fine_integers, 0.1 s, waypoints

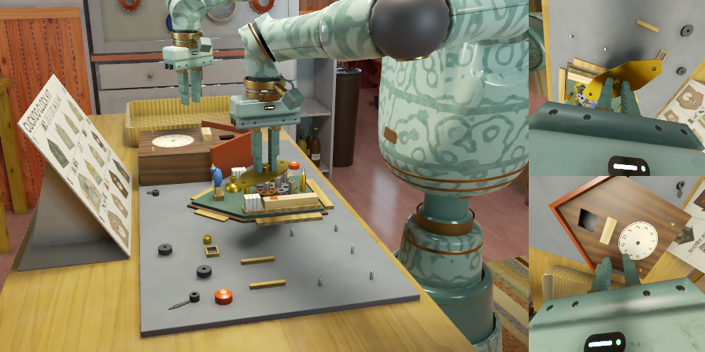R 539 -249 175, 0 0 -100, 83 56 0, 21. L 447 137 142, 0 0 -100, 99 11 0, 16. Base. Camera 641 1027 475, -20 -91 -36, -98 21 -1
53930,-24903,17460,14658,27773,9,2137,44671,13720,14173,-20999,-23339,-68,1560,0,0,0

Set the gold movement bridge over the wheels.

53947,-24936,17503,14558,27783,12,2137,42411,8072,16173,-24396,-19890,-49,0,-6,7,3
